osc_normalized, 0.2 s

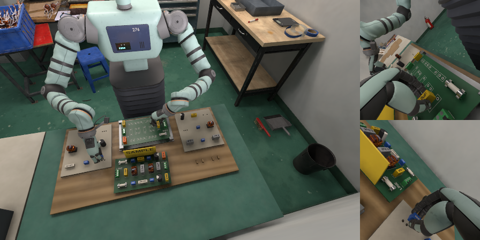R 526 -209 63, 0 0 -100, 100 1 0, 8, tips 13 29 104, 20 49 105, 6 49 105. L 404 67 69, -1 -3 -100, 5 100 -3, 9, tips 13 -28 104, 19 -50 105, 5 -49 105. Base. Camera 897 32 757, -57 17 -80, 23 97 5

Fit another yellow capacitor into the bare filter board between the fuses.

[0.000, 0.000, 0.000, 0.000, 0.000, 0.000, 1.00, 0.000, 0.000, 0.000, 0.000, 0.000, 0.000, 0.000, 0.000, 0.000, 0.000, -0.003, -0.026, 0.000, -0.014, 0.028, 1.00, 0.000, 0.000, 0.000, 0.000, 0.000, 0.000, 0.000, 0.000, 0.000, 0.000, 0.000, 0.000]
